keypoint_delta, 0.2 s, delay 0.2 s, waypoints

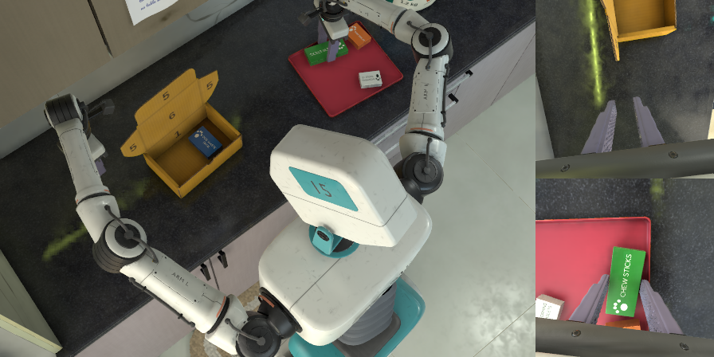R 160 1593 1071, 0 100 0, -36 0 93, 53. L -413 1428 638, -1 100 0, 69 0 -72, 30. Base. Camera 1619, 0 92 39, 100 0 0

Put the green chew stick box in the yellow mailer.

R500490500498500506502500494 L501500500 B500500500
